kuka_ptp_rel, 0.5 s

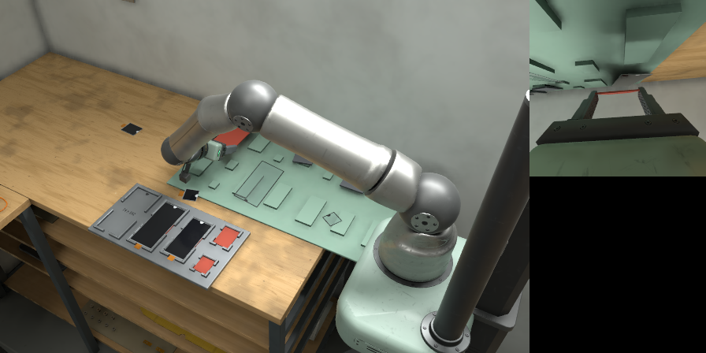R joints -9 63 -15 78 -56 58 -49, 652 -188 61, 0 -85 -53, 100 0 0, 73. Torso joints 590. Base. Camera -19 728 990, 36 -63 -69, -87 -49 -1

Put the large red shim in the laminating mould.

PTP_REL {A1 3.63, A2 -1.82, A3 2.62, A4 -3.56, A5 -9.75, A6 -18.50, A7 -14.36}
GRIP(63.1)
